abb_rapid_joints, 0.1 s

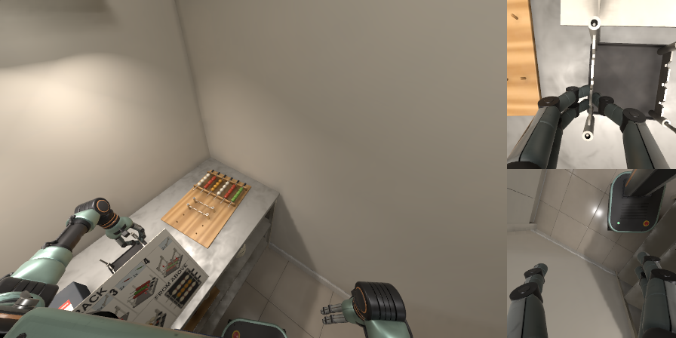R joints -34 6 136 -1 -104 -91, 224 -277 985, -3 -12 -99, -7 99 -12, 126, tips 0 -75 146, 12 74 147, -12 74 147. L joints 4 49 61 65 -82 -52, 378 557 932, -2 -26 -97, -89 45 -10, 0, tips 0 7 145, 12 -8 147, -12 -7 147. Torso joints 915. Base. Head 7 44. Camera 132 13 1680, 71 9 -70, 13 -99 0
T_ROB_R: MoveAbsJ [-34.3,6.3,135.9,-1.4,-103.5,-90.5], vmax, fine, tool0;
T_ROB_R: g_MoveTo 126.1;
T_ROB_R: Set_thumb [0.0,-74.9,145.6];
T_ROB_R: Set_index [11.5,73.6,146.7];
T_ROB_R: Set_middle [-11.5,73.6,146.7];
T_ROB_L: MoveAbsJ [3.6,49.4,61.4,64.9,-82.2,-52.1], vmax, fine, tool0;
T_ROB_L: g_MoveTo 0.0;
T_ROB_L: Set_thumb [0.0,7.5,145.5];
T_ROB_L: Set_index [11.5,-7.8,146.6];
T_ROB_L: Set_middle [-11.5,-7.4,146.8];
Set_torso [915.1];
Set_base [0.0,0.0,0.0];
Set_head [7.5,44.2];

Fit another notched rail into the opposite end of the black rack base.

T_ROB_L: MoveAbsJ [7.0,45.6,54.5,60.9,-80.1,-56.3], vmax, fine, tool0;
T_ROB_L: Set_thumb [0.0,-4.1,139.8];
T_ROB_L: Set_index [11.5,1.0,142.8];
T_ROB_L: Set_middle [-11.5,2.3,142.2];
Set_base [0.1,-0.1,0.0];
